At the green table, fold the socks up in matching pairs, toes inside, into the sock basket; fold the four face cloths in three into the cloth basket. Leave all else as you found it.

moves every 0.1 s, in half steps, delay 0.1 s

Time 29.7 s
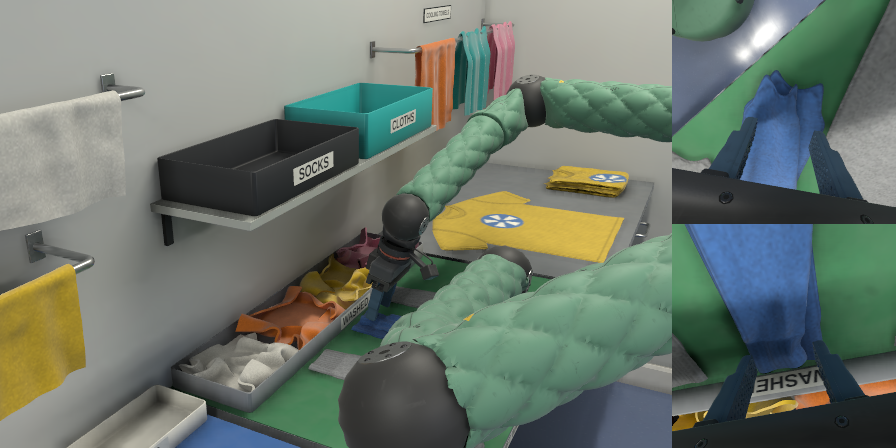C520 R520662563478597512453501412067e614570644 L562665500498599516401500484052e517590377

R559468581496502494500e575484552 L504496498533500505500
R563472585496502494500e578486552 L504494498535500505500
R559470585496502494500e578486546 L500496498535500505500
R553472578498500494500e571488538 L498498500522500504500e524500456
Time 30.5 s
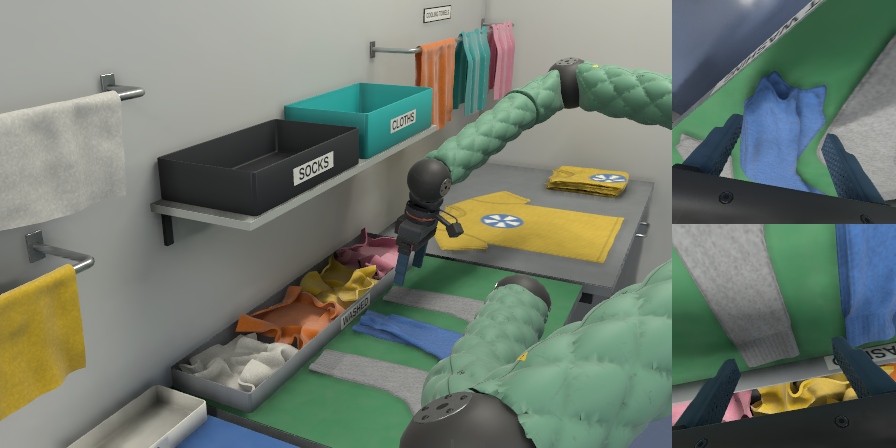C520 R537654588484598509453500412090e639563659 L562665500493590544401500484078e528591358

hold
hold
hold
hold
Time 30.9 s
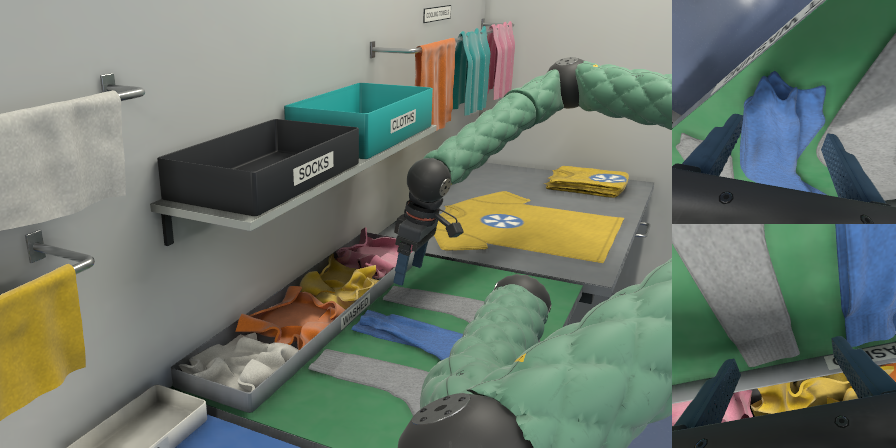C520 R537654588484598509452500412090e640563660 L562664499493590544401500484078e528591358

hold
R527492534500500498500 L502500498500500500494
R552486566498500496500e567498529 L504502496
R563484583496500496500e581494532 L506504496498500500500
R563486581496500494500e579492528 L506504496
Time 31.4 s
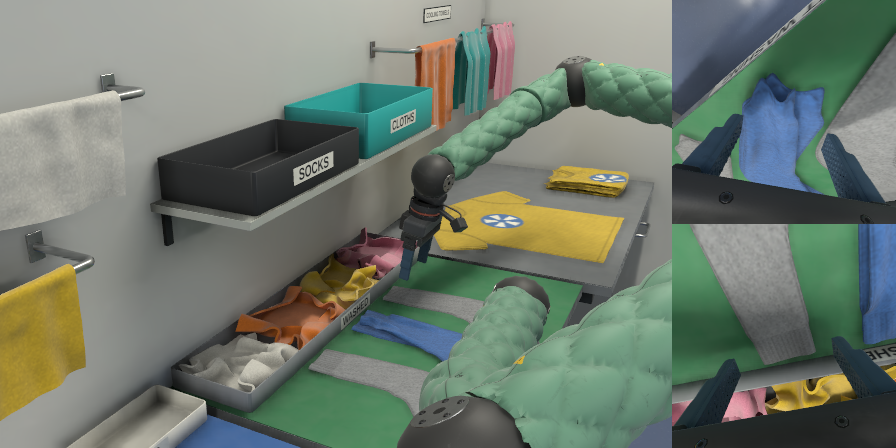C520 R542653594485599509452500412090e647562663 L562665499493589544401500484072e528591358

R561486583498502494500 L504504496498500500500
R559486579498502494500 L502506494498500500500
R554486574498500494500 L502508494498500500500
R550486566498500494500e561500513 L502508496498500500497
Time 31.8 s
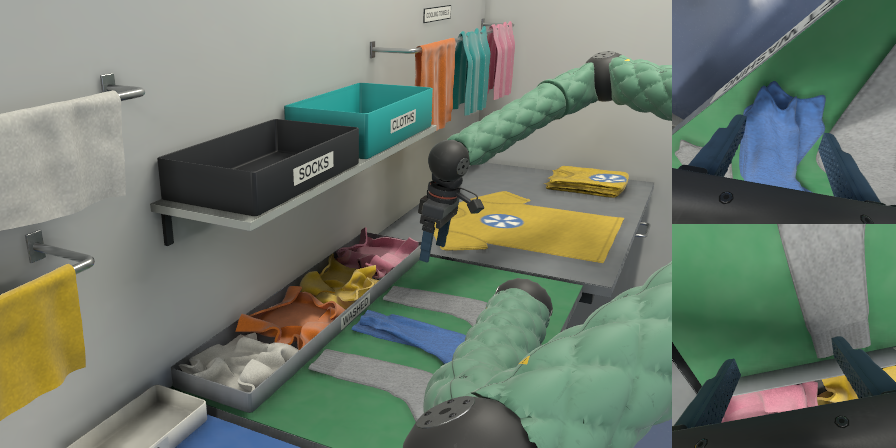C520 R554650611489599506452500412090e666561669 L562666498493590543401500484072e528592357

R536490547e539494507 L504508498
R522494528 L504510498
R511496513500500498500 L502514498
R507498507 L500514498
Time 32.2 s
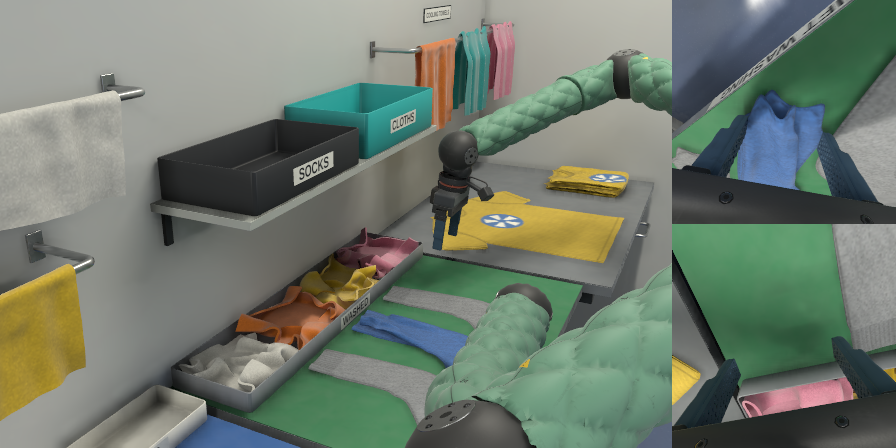C520 R562648622491600505452500412090e677560671 L562669497493591542401500484069e528593357

hold
R502498500
hold
hold
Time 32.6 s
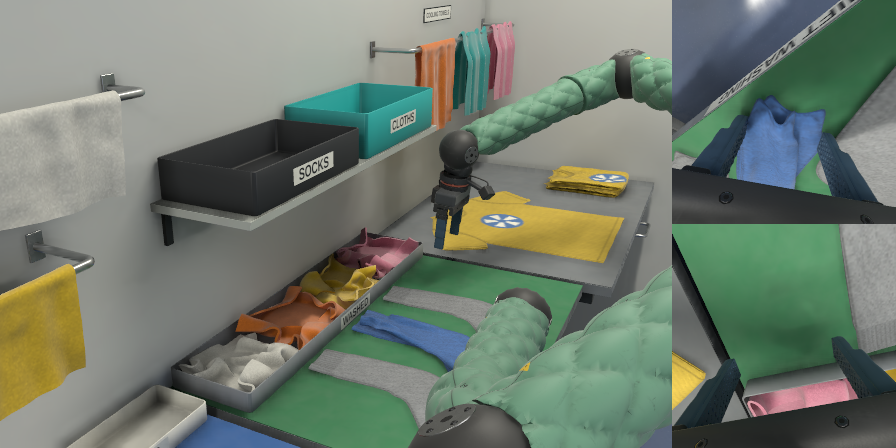C520 R563649623492600504452500412090e678560671 L562670497493590542401500484069e529594357

hold
hold
R500496498
R498496496
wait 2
R502498500
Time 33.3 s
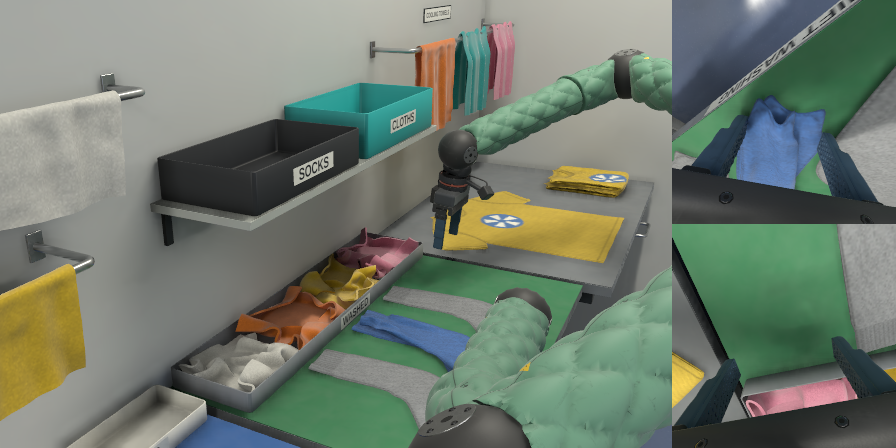C520 R562648623492600504452500412090e678560671 L562670497493590542401500484069e529594357

L502504498498500500497
L500504498498500500508
hold
L500504498500500500497
hold
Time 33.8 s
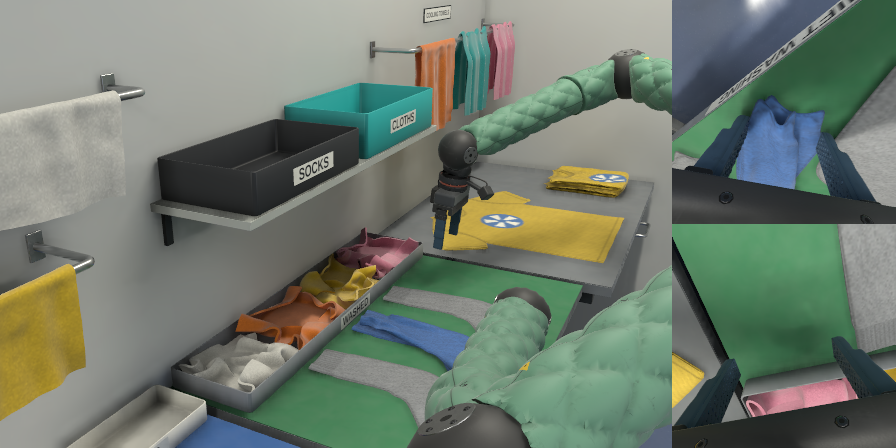C520 R562649623492600504452500412090e678560671 L562670497494591542401501484067e528594357

hold
L502504500500498502497
hold
L500504500498500500497
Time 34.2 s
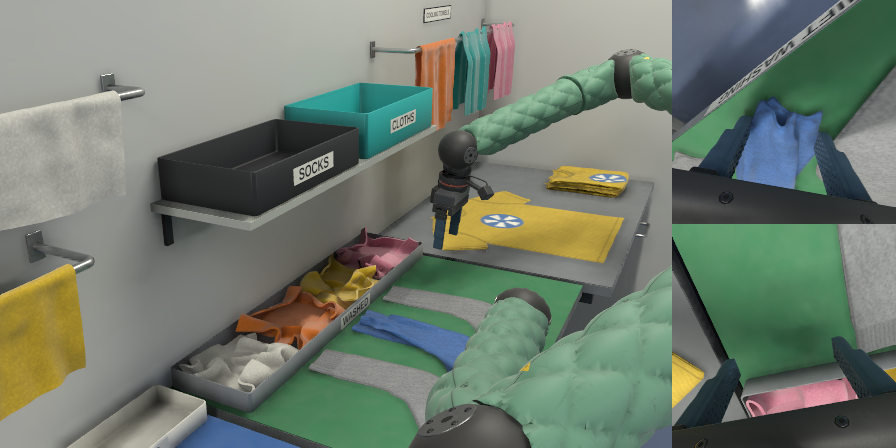C520 R562649623492600505452500412090e678560671 L563670497493590542401500484062e529594357

hold
L500504498500500500497
hold
L500504500500500502497
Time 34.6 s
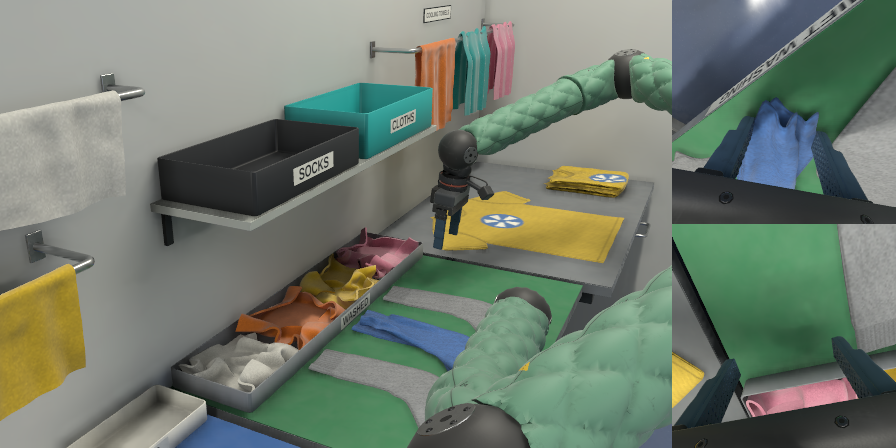C520 R562649623492600504452500412090e678560671 L563670497494591542401501484057e529594357

hold
L500504500498500500497
hold
L498504498500500502497
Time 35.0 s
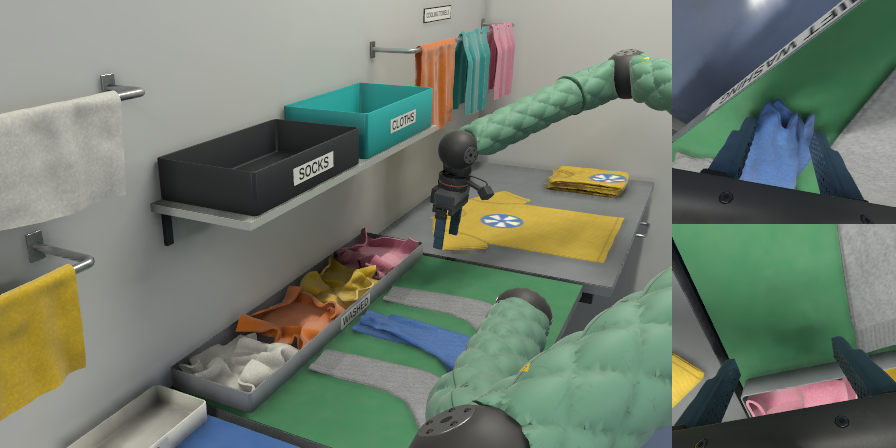C520 R562649623492600505452500412090e678560671 L563670497494591542401501484053e528594357

hold
L500504498500500500497
hold
L498504498498498502497
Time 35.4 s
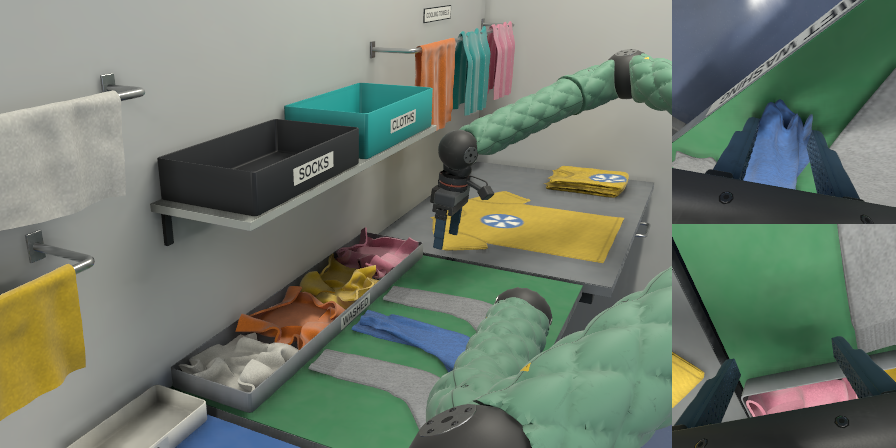C520 R562649623492600504452500412090e678560671 L563670497494590542401501484048e529594357

hold
L500504500500500500497
hold
L500504498500500502497
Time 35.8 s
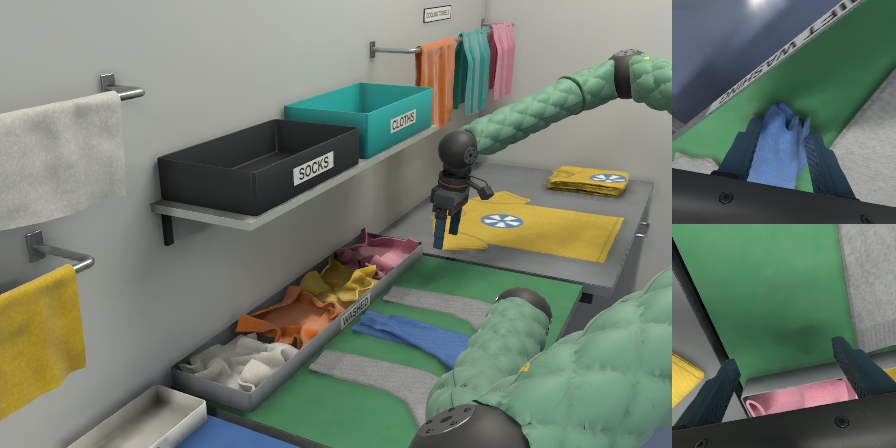C520 R562649623492600504452500412090e678560671 L563670497494591542401501484044e529594357

hold
L500504500498500500497
hold
L498504498500500502497
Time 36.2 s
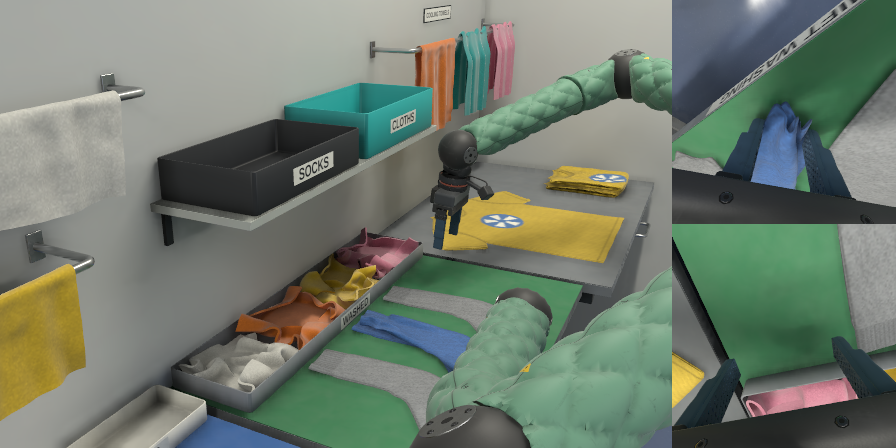C520 R562649623492600504452500412090e678560671 L563670497494591542401501484039e529594357

L498504498500500502500
L500504498500500502497
hold
L498504498498500500497
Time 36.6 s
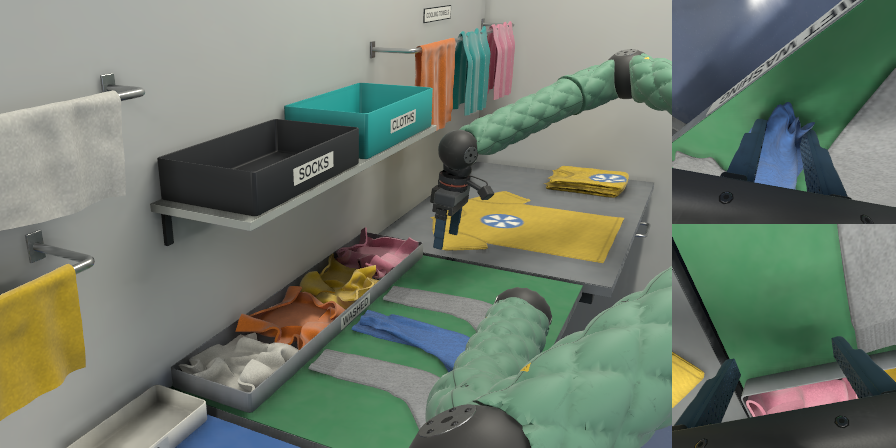C520 R562649623492600504452500412090e678560671 L563670497494590542401500484034e529594357

hold
L498504498500498502497
L498504498500498502500
L500504498500500502497
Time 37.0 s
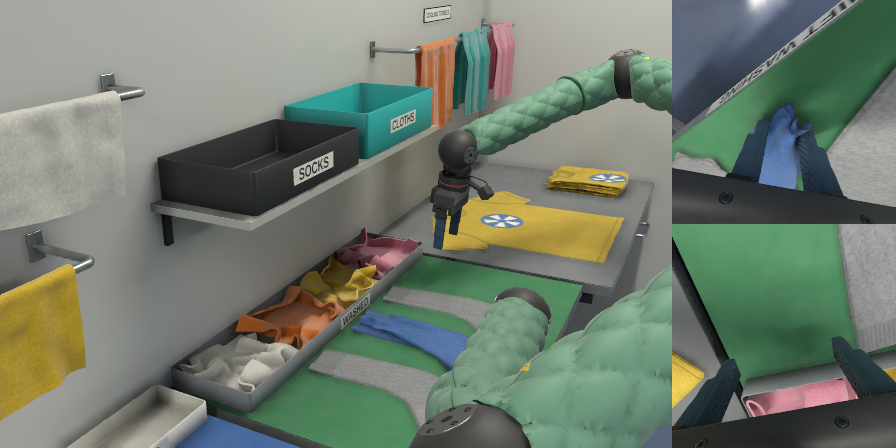C520 R562649623492600504452500412090e678560671 L563670497494590542401501484030e529594357

hold
L500504498498500500497
hold
L498504498498500502497
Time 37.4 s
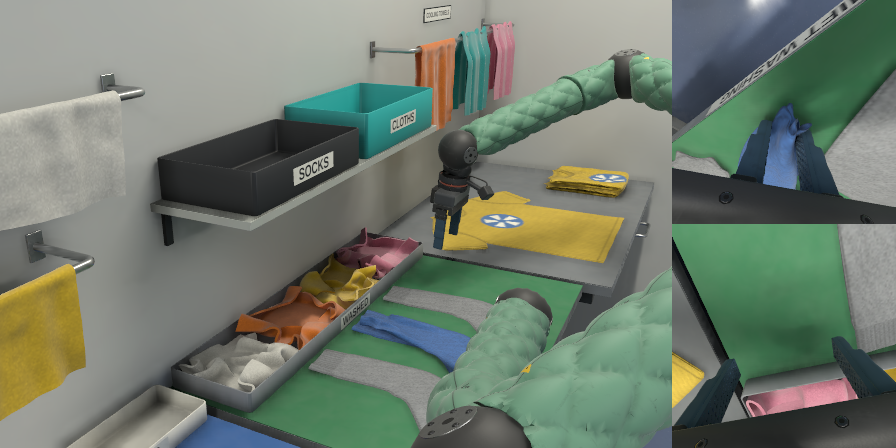C520 R562649623492600504452500412090e678560671 L563670497494590542401501484025e529594357

L498504498500500502500
L498504498500500502497
hold
L498504498498500500497
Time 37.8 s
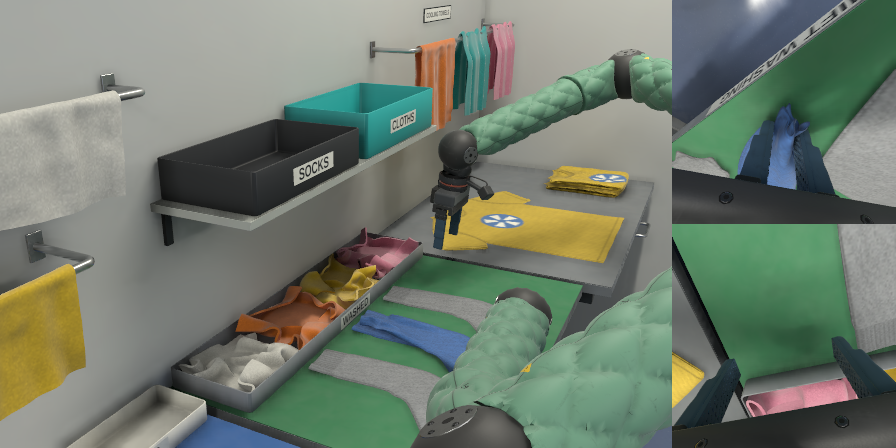C520 R562649623492600504452500412090e678560671 L563670497494590542401501484021e529594357

hold
L498504500500498502497
hold
L498504498500500502497
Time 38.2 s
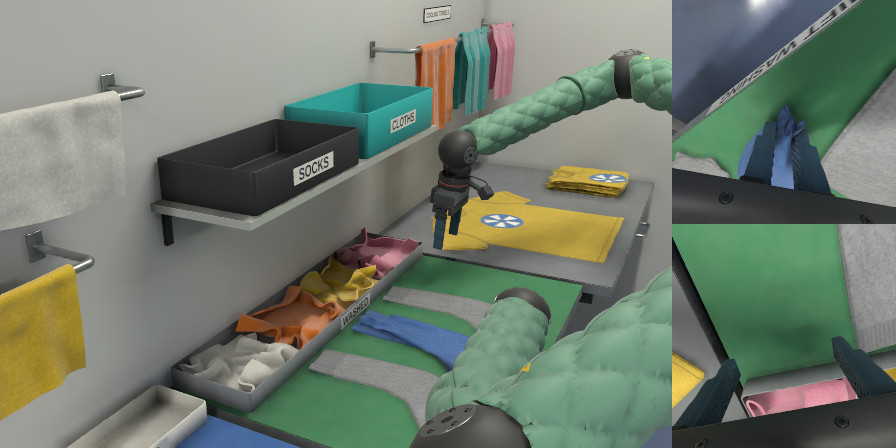C520 R562649623492600504452500412090e678560671 L563670497494591542401501484017e529594357

hold
L498504498498500500497
hold
hold
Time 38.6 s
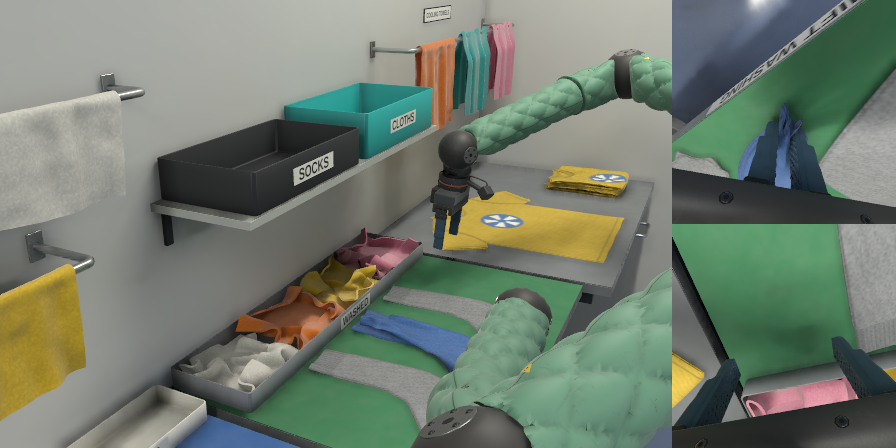C520 R562649623492600504452500412090e678560671 L563670497494591542401501484013e529594357

L498486502488496499496
L497468506477494494496e461476557
L495458514471494492497e450470574
L493458519471494490500
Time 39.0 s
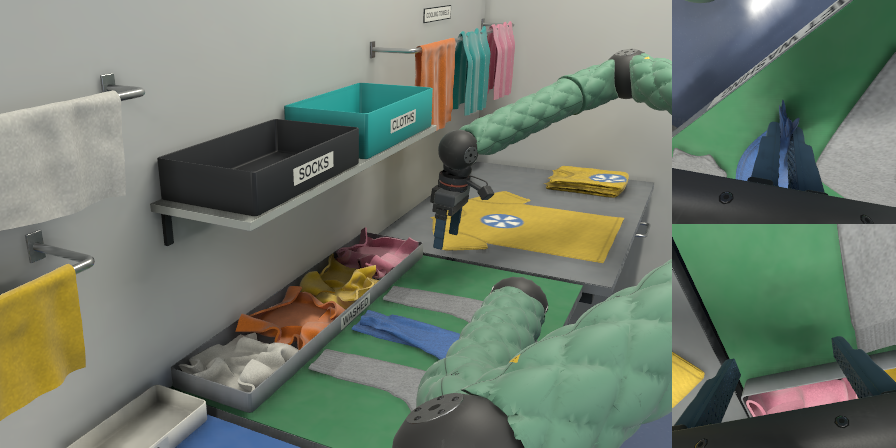C520 R562648623492600505452500412090e678560671 L562667498495594535402502482009e525592362

L496462524471494490500
L492462529471494490500
L491466535471494490497
L489470539471494490500
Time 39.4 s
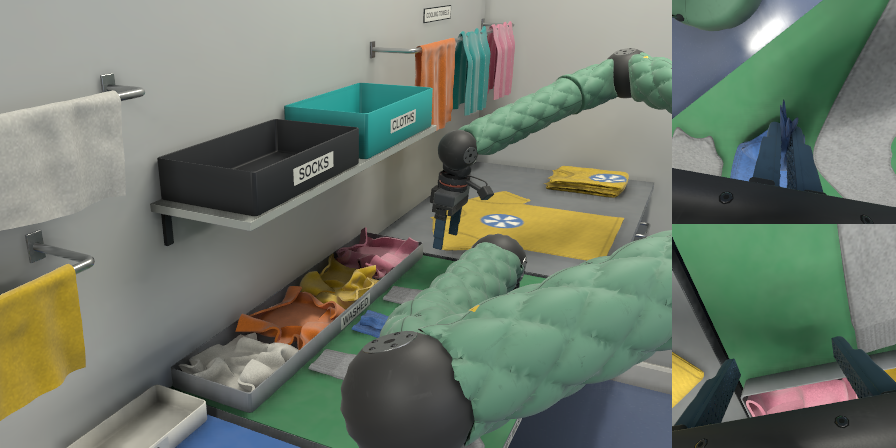C520 R562649623492600505452500412090e678560671 L560659503501599514403504477008e516587379

L488472545471494490500
L486474547471494490500
L486476549471494490500
L484482549471492492500
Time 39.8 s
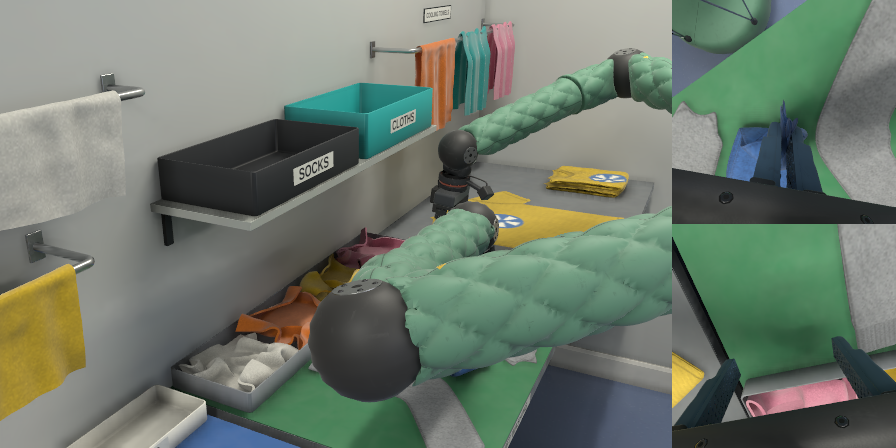C520 R562649623492600504452500412090e678560671 L558654512508599494404506472007e509584399

L484488551471492492500
L484494551471494490500
L484500549471494490500e492500599
L484504547473494490500e496500593
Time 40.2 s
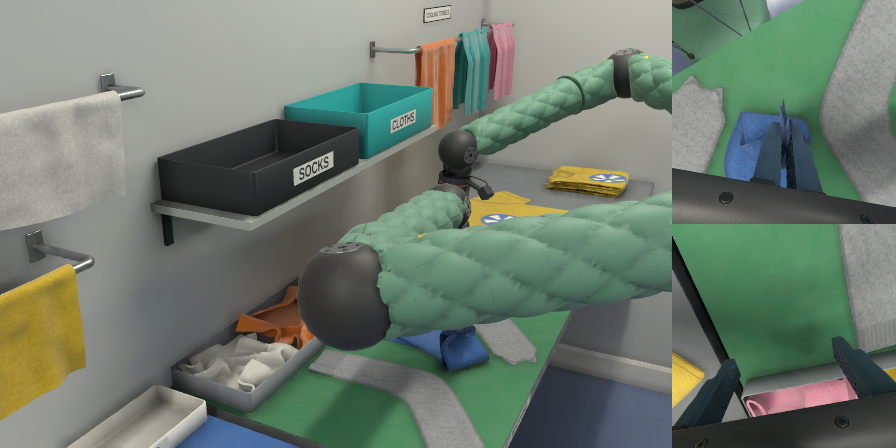C520 R562649623492600504452500412090e678560671 L554651523515595473406506466007e505582420

L485510543473494492500e502512592
L487516539473492492500e505518588
L491520535473492490500e505500586
L490524531471494490500e505480590
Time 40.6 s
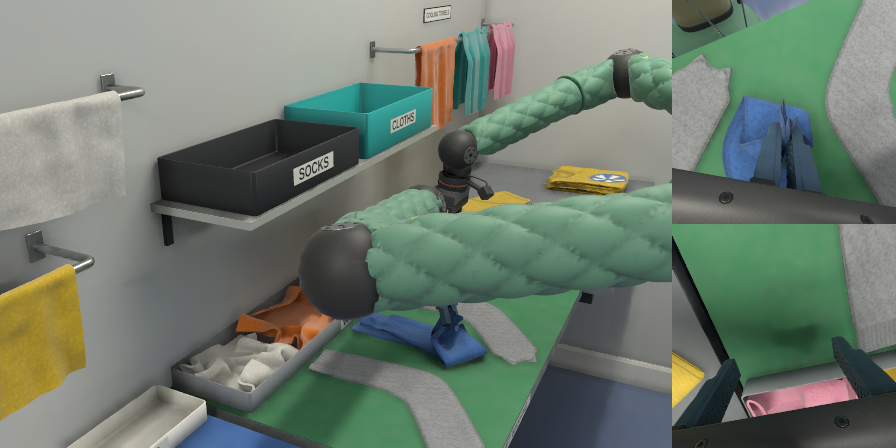C520 R562649623492600504452500412090e678559671 L551654533523587456408504460007e505583438

L492526525471494492500e510480594
L494530521473494492500e511480587
L495532512473494490500e515488583
L497532506475494492500e516496577
